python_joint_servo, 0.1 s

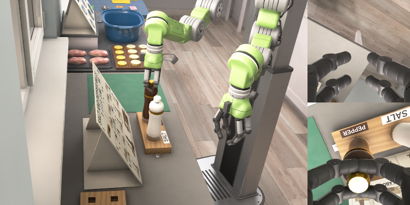R joints -36 8 51 56 116 153 90, 470 81 191, 0 -1 -100, 48 88 -1, 0, tips 19 -5 130, 18 4 130, -18 5 131, -18 -4 130. L joints 45 -10 76 51 108 161 -12, 384 502 229, -1 0 -100, -26 97 0, 21, tips 18 18 147, 18 -18 147, -18 -18 146, -18 18 147. Torso joints 767. Base. Camera 994 1253 887, -36 -78 -51, -92 37 8
right.servo_j([-0.621, 0.133, 0.895, 0.971, 2.018, 2.668, 1.570])
right.gripper.move(0.000)
right.move_thumb(0.019, -0.005, 0.130)
right.move_index(0.018, 0.004, 0.130)
right.move_middle(-0.018, 0.005, 0.131)
right.move_ring(-0.018, -0.004, 0.130)
left.servo_j([0.785, -0.169, 1.334, 0.882, 1.885, 2.815, -0.204])
left.gripper.move(0.021)
left.move_thumb(0.018, 0.018, 0.147)
left.move_index(0.018, -0.018, 0.147)
left.move_middle(-0.018, -0.018, 0.146)
left.move_ring(-0.018, 0.018, 0.147)
torso.move(0.767)
base.move(0.000, 0.000, 0.000)

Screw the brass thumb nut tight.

right.servo_j([-0.618, 0.132, 0.889, 0.984, 2.023, 2.671, 2.081])
right.move_thumb(0.019, 0.002, 0.126)
right.move_index(0.018, -0.007, 0.123)
right.move_middle(-0.018, -0.007, 0.123)
right.move_ring(-0.018, 0.007, 0.123)
left.servo_j([0.785, -0.169, 1.337, 0.881, 1.884, 2.816, -0.205])
left.move_index(0.018, -0.019, 0.146)
left.move_middle(-0.018, -0.017, 0.146)
